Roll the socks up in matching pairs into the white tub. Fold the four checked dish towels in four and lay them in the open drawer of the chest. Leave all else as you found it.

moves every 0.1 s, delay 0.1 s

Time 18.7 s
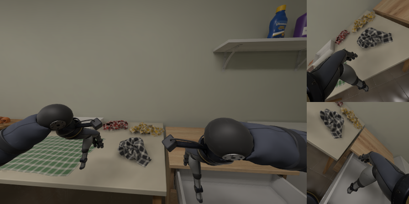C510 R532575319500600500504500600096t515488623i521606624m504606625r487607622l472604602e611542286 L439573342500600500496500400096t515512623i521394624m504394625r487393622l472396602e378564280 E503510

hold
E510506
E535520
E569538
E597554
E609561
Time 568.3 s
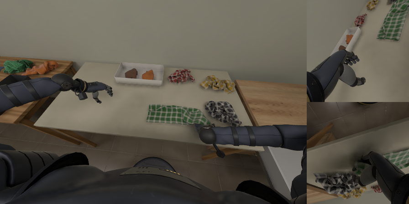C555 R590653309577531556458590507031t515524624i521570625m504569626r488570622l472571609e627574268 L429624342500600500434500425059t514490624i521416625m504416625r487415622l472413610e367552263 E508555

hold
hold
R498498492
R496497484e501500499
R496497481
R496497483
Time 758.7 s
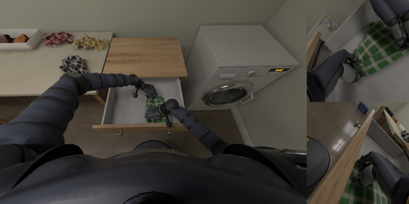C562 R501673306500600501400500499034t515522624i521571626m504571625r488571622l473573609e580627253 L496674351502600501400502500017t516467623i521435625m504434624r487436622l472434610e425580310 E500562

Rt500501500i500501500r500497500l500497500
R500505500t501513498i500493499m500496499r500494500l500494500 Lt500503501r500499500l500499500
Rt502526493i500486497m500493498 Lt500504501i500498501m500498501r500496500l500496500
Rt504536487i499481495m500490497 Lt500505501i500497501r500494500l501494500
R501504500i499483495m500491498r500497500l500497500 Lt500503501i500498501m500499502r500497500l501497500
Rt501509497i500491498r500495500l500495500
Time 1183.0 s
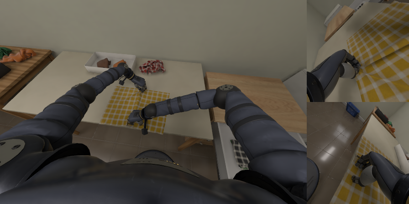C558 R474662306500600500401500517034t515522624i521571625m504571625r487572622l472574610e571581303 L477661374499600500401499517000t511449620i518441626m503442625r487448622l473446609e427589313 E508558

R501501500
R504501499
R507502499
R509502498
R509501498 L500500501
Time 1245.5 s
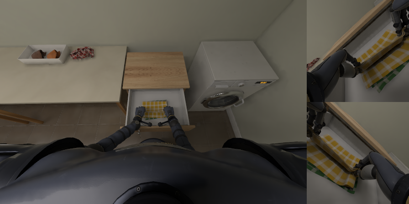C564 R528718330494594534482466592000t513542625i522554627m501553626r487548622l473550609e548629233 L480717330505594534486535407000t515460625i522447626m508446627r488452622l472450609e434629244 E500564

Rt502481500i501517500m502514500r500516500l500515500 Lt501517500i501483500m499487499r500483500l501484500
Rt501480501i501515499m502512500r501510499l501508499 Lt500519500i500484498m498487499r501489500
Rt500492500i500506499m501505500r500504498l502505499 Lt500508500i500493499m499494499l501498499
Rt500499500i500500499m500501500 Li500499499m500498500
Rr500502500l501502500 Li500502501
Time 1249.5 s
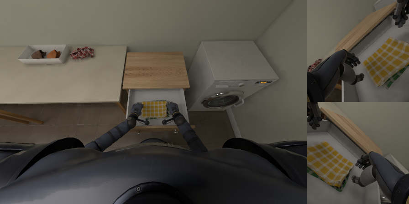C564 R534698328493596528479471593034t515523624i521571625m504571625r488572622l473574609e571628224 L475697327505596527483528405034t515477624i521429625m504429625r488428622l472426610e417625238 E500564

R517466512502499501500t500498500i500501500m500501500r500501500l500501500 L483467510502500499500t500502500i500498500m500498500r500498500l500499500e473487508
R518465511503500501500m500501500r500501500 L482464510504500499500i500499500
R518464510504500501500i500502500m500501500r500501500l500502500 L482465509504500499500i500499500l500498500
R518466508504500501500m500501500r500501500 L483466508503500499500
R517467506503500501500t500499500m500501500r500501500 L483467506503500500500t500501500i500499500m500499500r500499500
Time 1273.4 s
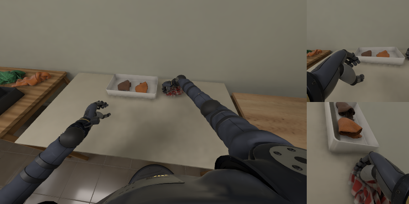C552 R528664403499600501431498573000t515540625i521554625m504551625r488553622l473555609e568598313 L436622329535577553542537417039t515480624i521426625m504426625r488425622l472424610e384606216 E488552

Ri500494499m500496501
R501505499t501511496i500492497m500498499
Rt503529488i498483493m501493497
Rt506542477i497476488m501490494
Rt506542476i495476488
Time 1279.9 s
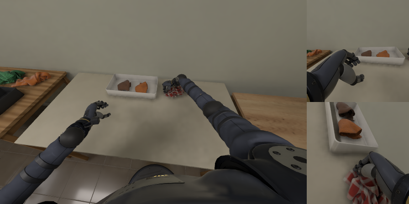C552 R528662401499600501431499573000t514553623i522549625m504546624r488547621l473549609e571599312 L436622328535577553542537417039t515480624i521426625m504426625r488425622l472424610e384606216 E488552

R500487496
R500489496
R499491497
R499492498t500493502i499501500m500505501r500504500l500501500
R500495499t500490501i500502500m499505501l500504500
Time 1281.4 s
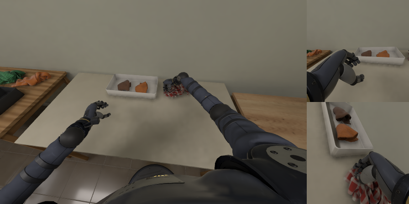C552 R528655398498600502436497577008t512535622i525559628m502556626r488558621l473560609e579601308 L436622328535577553542537417039t515480624i521426625m504426625r488425622l472424610e384606216 E488552

R502504496502507501500t501493501i499507499m500509501r500506500l500507500
R502504497501506501500t501496501i499505499m500506500r500505500l500506500
R502505498500504501500t501497500i499507498
R501505499500503500500t501499500i499504498m500501499
R501505499500503499500i499502499
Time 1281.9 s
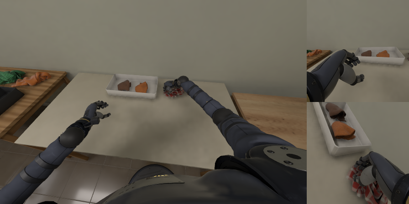C552 R530657396496600504446494584025t513526623i523565627m502567627r487566621l473568609e582604304 L436622328535577553542537417039t515480624i521426625m504426625r488425622l472424610e384606216 E488552

R500504499500502500500t501501501
Rt502501501i499499499m501500499
R500501500
Ri499500500m502500500
hold
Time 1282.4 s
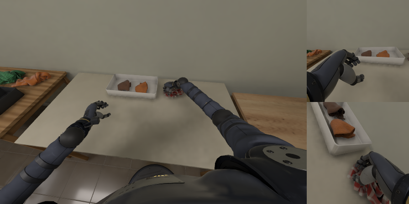C552 R530659396497600504448495585024t515527624i521566625m503567625r488567621l473569609e582605304 L436622328535577553542537417039t515480624i521426625m504426625r488425622l472424610e384606216 E488552

R500500500m501500500
R500504500
R500508500
R500511500
R500510500
R500506499
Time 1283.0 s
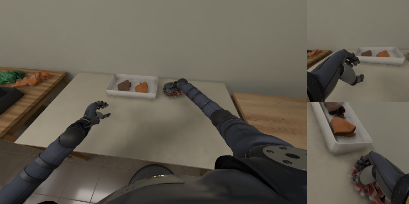C552 R530662396497600505448494585025t515527624i521567626m504567625r488567621l473569609e581605304 L436622328535577553542537417039t515480624i521426625m504426625r488425622l472424610e384606216 E488552

hold
R500500500
Rr500500501
R500501500
R500502500
R500503500
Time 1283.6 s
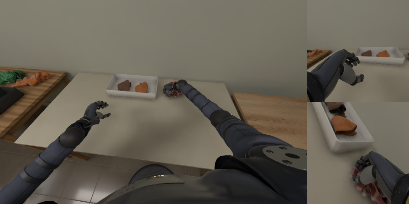C552 R530663396497600505448494585025t515527624i521567626m504567625r488567622l473569609e580606303 L436622328535577553542537417039t515480624i521426625m504426625r488425622l472424610e384606216 E488552

R500503500
R500503500
R500503500r500500499
hold
hold
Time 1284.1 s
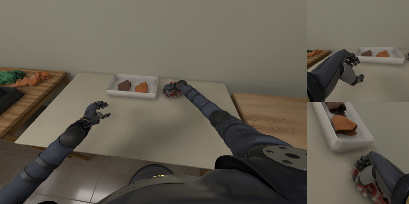C552 R530664396497600505448494585025t515527624i521567626m504566625r488567621l473569609e580606304 L436622329535577553542537417039t515480624i521426625m504426625r488425622l472424610e384606216 E488552

R500504500t500502500i500498500m500498500r500498500l499498500
Rt500508498i500494498r500494500l499494500
Rt501518495i500490497m500496499
Rt502522493i500488496m500494498r500495500l500495500
Rt502519493i500490497
Rt502516493i499491497m500494498r500497500l500498500
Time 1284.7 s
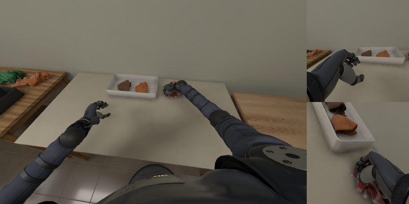C552 R530665396497600505448494585000t516545619i521556623m504561624r488561621l472562609e579606304 L436622328535577553542537417039t515480624i521426625m504426625r488425622l472424610e384606216 E488552

R501503499t501509496i499493498r500497500l500498500
Rt501504499i499494499m500498500l500497500
Rt499485506i501504502m500503503r500502501l500502500
R500504499t500489505r500499501l500499500
Rt500490504i501502501m500501502r500501501l500501500
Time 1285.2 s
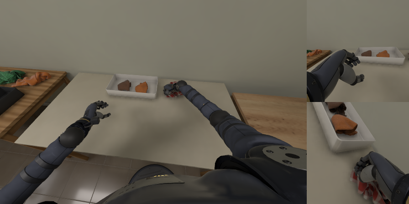C552 R530665396497600505448494585000t515542621i521557624m504558624r488558621l472561609e579606304 L436622329535577553542537417039t515480624i521426625m504426625r488425622l472424610e384606216 E488552

Rt501502500i500499500m500501501r500497500l500496500
Rt501510497i499493498m500499500
Rt502514495i499492497m500498499r500497500
Rt502514494i499492497m500497499
Rt502517492i500490496m500496499r500498500l500499500
R501505499t503519490i500487495m500496498
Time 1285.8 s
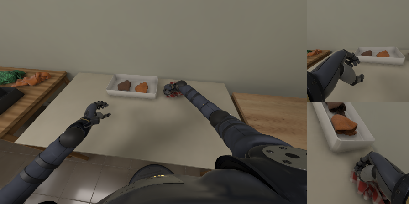C552 R530665396497600505448494585000t515547621i520556624m504556623r488555621l472557609e579606304 L436622329535577553542537417039t515480624i521426625m504426625r488425622l472424610e384606216 E488552

Rt504524486i499483493m501494498l500499500
R500500500500500500500t500493504i500499501m500499502r500496501l500494500
Rt500492505
Rt501494505i501497501m500498502r500495500l500494500
Rt500499502i500495500m500497501r500495499
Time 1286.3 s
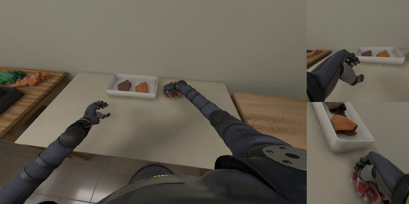C552 R529665397497600506448493585000t515546622i521556625m504553624r487552622l472552610e579606304 L436622328535577553542537417039t515480624i521426625m504426625r488425622l472424610e384606216 E488552

Rt500502501i500494500m500496501
Rt500503500i500493499m500495500
R501504500t500504499i499493498m500497499
Rt502520493i498486495m501493497r500499500
Rt504534484i497479491m501490495
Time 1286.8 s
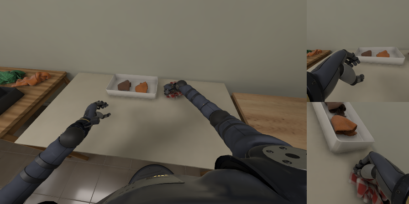C552 R529664397497600506448493585000t515544625i522553626m504549626r487547621l472549610e579606304 L436622329535577553542537417039t515480624i521426625m504426625r488425622l472424610e384606216 E488552

Rt506542476i497474487m501488493
hold
R500504499
R501504499m501489494
hold
R501505500
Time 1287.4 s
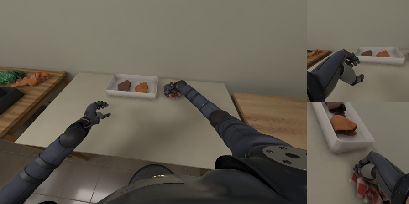C552 R529665397497600506448493585000t514549624i522551626m504547625r487547621l472549610e579606304 L436622329535577553542537417039t515480624i521426625m504426625r488425622l472424610e384606216 E488552

hold
R501505499
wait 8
R500499499
R500496497
R500492496
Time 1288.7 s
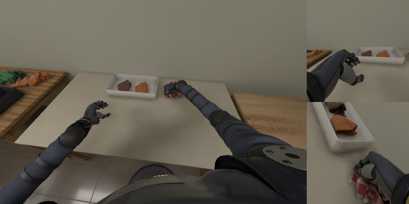C552 R529664396497600506448494585000t514549624i522551626m504547625r487547621l472549610e579606304 L436622329535577553542537417039t515480624i521426625m504426625r488425622l472424610e384606216 E488552

R500488496
R500485496
R499485496
R499488496
R500491497
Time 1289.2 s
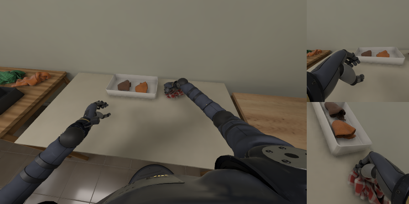C552 R529657394497600506448494585000t514549624i522551626m504547625r487547621l472549610e583606303 L436622329535577553542537417039t515480624i521426625m504426625r488425622l472424610e384606216 E488552

hold
hold
Rt501494500i499499499m500503500r500504500l500504500
Rt501493500i500499500m500504501
Rt500493500i500499500
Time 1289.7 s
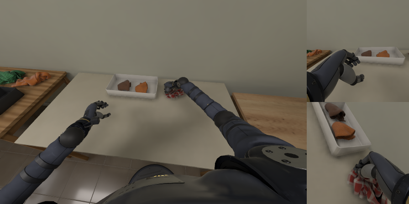C552 R529656394497600505448494585000t514546624i522553626m504549625r487549621l472552610e584605302 L436622328535577553542537417039t515480624i521426625m504426625r488425622l472424610e384606216 E488552

R500499500t500503497i500495498m500501500
Rt500502499i500497499
Rt500503499i500498499
hold
hold
Rt500503499
hold
Ri500501500
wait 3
Ri501501500
Rt500502498
Rm500499500
hold
Rt500503499
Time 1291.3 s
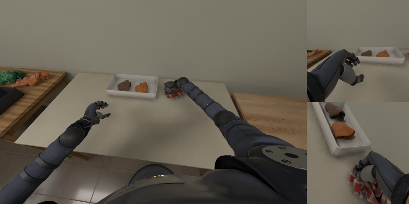C552 R529656394497600505448494585000t513542623i523549625m504550625r487551621l472553610e584605302 L436622328535577553542537417039t515480624i521426625m504426625r488425622l472424610e384606216 E488552

R500500499500503499500
R501500498500506497500i501503501
R502501497500509496500t500501499i501504501m500501500r500501500l500501500
R502500497500511496500t500498500i501505501m500503500r500503500l500502500
R502501496500513495500t499492501i500507501m500507501r500507500l500505500
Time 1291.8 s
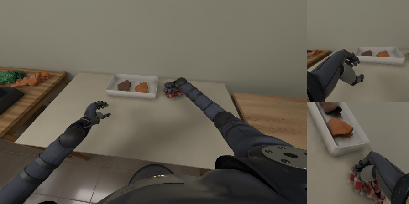C552 R530656393502600505457496590000t514542622i523550626m503550625r487551621l472554610e584606302 L436622328535577553542537417039t515480624i521426625m504426625r488425622l472424610e384606216 E488552

R502503496500514495500t499494501i500508501m500505500r500504500
R502504496499515494500t500493500i500511501m500507500r500506500l500506500
R502504497499516493500t501498500i500507500m500502500r500502500l500502500
R502504498500515494500t501497500i499506499m500504500r500504500l500504500
R502505498500513495500t501498501
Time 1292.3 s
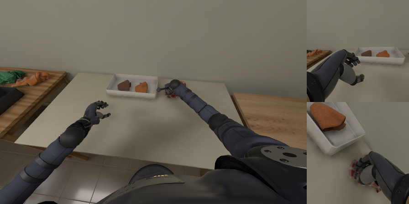C552 R532658391514599502485500599010t513534623i522559626m503558625r487559621l472560610e577610301 L436622328535577553542537417039t515480624i521426625m504426625r488425622l472424610e384606216 E488552

R502508498500508496500
R502510498t501500501
R502511498
R501511499i499499499
R500507499
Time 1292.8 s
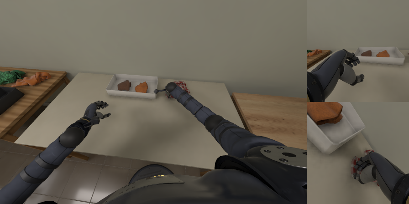C552 R533663390518598501493500600013t514533624i521561626m503560625r487560621l472563610e575611300 L436622328535577553542537417039t515480624i521426625m504426625r488425622l472424610e384606216 E488552

R500503499
hold
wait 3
R500501500
hold
hold
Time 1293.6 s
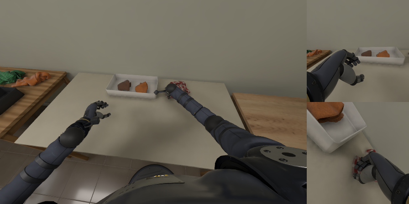C552 R533664390518598501492500600012t514533624i521560625m503560625r487561621l472563610e575612300 L436622328535577553542537417039t515480624i521426625m504426625r488425622l472424610e384606216 E488552

hold
R500501500
R500501497
R499501493
R499500492
R499501492
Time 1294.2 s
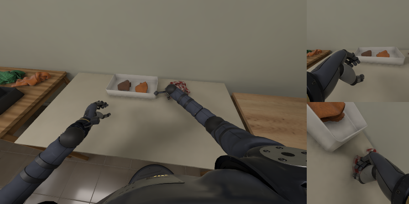C552 R532664388517598501492500600012t514533624i521560625m503560625r487561621l472563610e575612299 L436622328535577553542537417039t515480624i521426625m504426625r488425622l472424610e384606216 E488552

R499501492
R499501491
R499502491i501500500
R499502491
R499502491
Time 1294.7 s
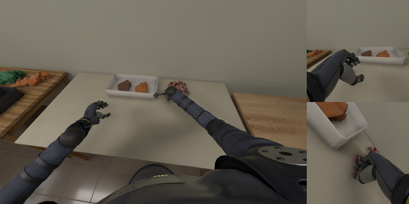C552 R532664384517598502492500600012t514533624i521560625m503560625r487561621l472563610e577614296 L436622329535577553542537417039t515480624i521426625m504426625r488425622l472424610e384606216 E488552

R499502491
R499502491i500500501
R499502491
R499503490
R498503490
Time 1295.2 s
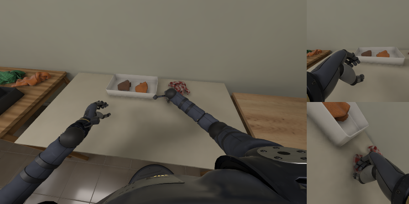C552 R531664379517598502492499600013t514533624i521562626m503560625r487561621l472563610e579616293 L436622329535577553542537417039t515480624i521426625m504426625r488425622l472424610e384606216 E488552

R498503490i500498499
R499503491
R499503491i500498499
R499503491
R499502493
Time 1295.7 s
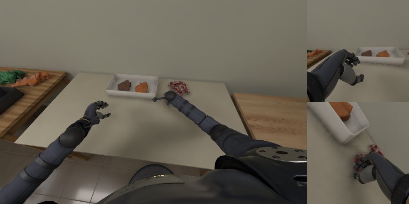C552 R530664374517598502492499600012t514533624i521560625m503560625r487561621l472563610e580617291 L436622329535577553542537417039t515480624i521426625m504426625r488425622l472424610e384606216 E488552

hold
hold
hold
R500496500
R501492500i499500500m501501500r500501500l500501500
R501489501500499501500i500501500
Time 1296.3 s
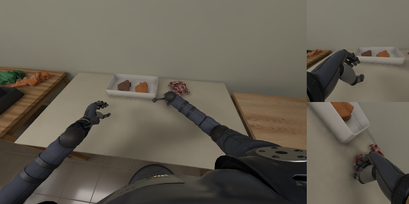C552 R530663373517598501492500600012t514533624i521559625m504560625r487561621l473563610e581617290 L436622328535577553542537417039t515480624i521426625m504426625r488425622l472424610e384606216 E488552

R500488500500497502500t501497500i500504500m500504500r500504500l500504500
R500487501499492504500
R500487502499487505500t500496500i500504500m500504500r500504500l500503500
R499488503499485506500t500496500i500504500m500504500r500504500l500504500
R498489504500485507500t500496500i500504500m500504500
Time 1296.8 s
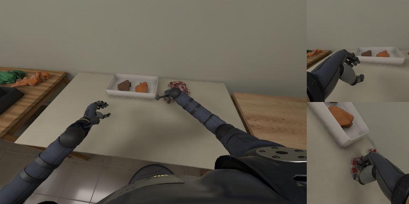C552 R530657373511599502478500598020t515530624i521564625m504564625r487565621l473567610e585615291 L436622328535577553542537417039t515480624i521426625m504426625r488425622l472424610e384606216 E488552

R498491505500487507500t500496500i500505500m500504500r500504500l500504500
R498493505499488506500t500496500m500503500l500503500
R497495504499490505500t500496500i500504500m500503500r500503500l500504500
R498497504500492504500i500502500r500502500
R499499502500495502500
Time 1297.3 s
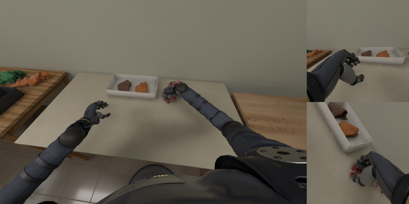C552 R528653376500600503457498590032t515524624i521570625m504570625r487570621l473573610e591610292 L436622328535577553542537417039t515480624i521426625m504426625r488425622l472424610e384606216 E488552

hold
hold
R501502500501497499500
R502504501501493498500l500499500
R503505502502491497500
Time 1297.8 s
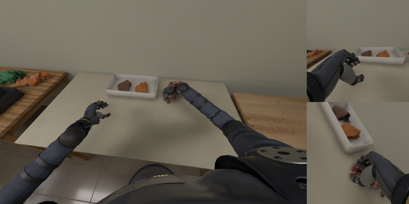C552 R528653376500600503451497587033t515523624i521571625m504570625r487571621l473574610e592609293 L436622328535577553542537417039t515480624i521426625m504426625r488425622l472424610e384606216 E488552

R503506502502489497500t500501500
R503508501502487496500i500499500
R503509502503486496500
R502510502503488496500
R501511502502491497500
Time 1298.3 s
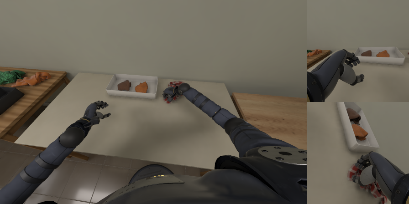C552 R530657378505600508433497574032t515524624i521570625m504570625r487571621l473573610e594607294 L436622328535577553542537417039t515480624i521426625m504426625r488425622l472424610e384606216 E488552

R500511501501495499500
R500510501500498500500
R500510501
R500507501
R500504500
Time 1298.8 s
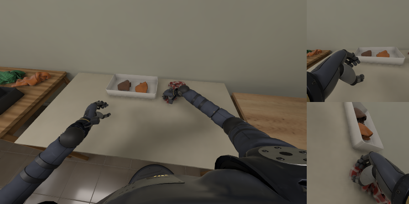C552 R530663379507599510428498569032t515524624i521570625m504570625r487571621l473573610e592607295 L436622328535577553542537417039t515480624i521426625m504426625r488425622l472424610e384606216 E488552

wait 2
R500500500
hold
R500501500
R500502500
R500503500
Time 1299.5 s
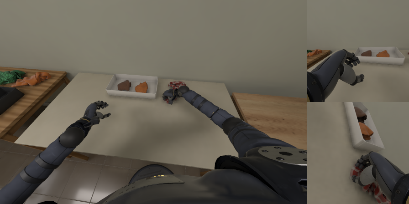C552 R530664379507599510428498569032t515524624i521570625m504570625r487571621l473573610e592607295 L436622328535577553542537417039t515480624i521426625m504426625r488425622l472424610e384606216 E488552

hold
R500502500
R500503500
R501503500
Rt501502500i500498500m500497500r500497500l500498500
R501504501t501510498i500496499m500497499r500494500l500494500
Rt502521495i500490498m500495499
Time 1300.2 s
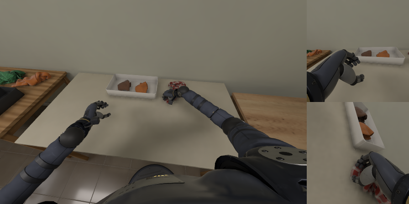C552 R530664379507599510428498569031t515524624i521569625m504570625r487571621l473573610e592608295 L436622329535577553542537417039t515480624i521426625m504426625r488425622l472424610e384606216 E488552

Rt503527491i499487497m500494498r500496500
Rt503523492i499488497m500493498r500497500l500497499
Rt501511496m500494499r500496500l500496500
R501503499t500502500i500496499m500497500r500496500l500496500
R501504500t500497502i500498500m500499501r500496500l500496500
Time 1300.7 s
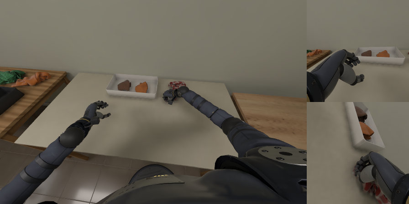C552 R530665379507599510428498569000t517546619i520559623m504561623r487563621l473565609e592608295 L436622329535577553542537417039t515480624i521426625m504426625r488425622l472424610e384606216 E488552

Rt499495503i501499501m500500501r500497500l500496500
Rt499493503i500500501m500501501
R501505500t499494503r500498500
Rt500494502i500503501r500501500l500501500
Rt500493502r500502500l500503500
Rt499491502i501504502m500501501r500504500l500504500
Rt499494502i501502502m500499501r500501500l500501500
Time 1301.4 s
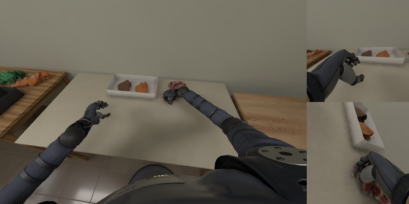C552 R530665380506599510428497569005t516540622i520558624m504561624r487560621l473562609e591608296 L436622329535577553542537417039t515480624i521426625m504426625r488425622l472424610e384606216 E488552

Rt500502500i500501501m500499500r500497500l500497500
Rt501511497i500497499m500497499
Rt502516495i500494498m500496498r500496500l500496500
Rt502514495i500494498
Rt502516493i500491497m500495498r500498500
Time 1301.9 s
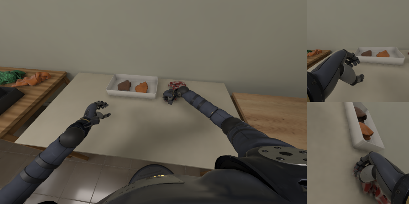C552 R530665380506599510428497569000t516543622i521557624m504559624r487558621l473560610e591608295 L436622329535577553542537417039t515480624i521426625m504426625r488425622l472424610e384606216 E488552

Rt503520491i499489496m500494498l500499500
Rt504526486i499485494m501493497r500499500l500499500
Rt504527485i499483493m501493497r500499500l500498500
Rt505528483i499481492m501493497r500498500
hold
R501506498t505527484l500499500
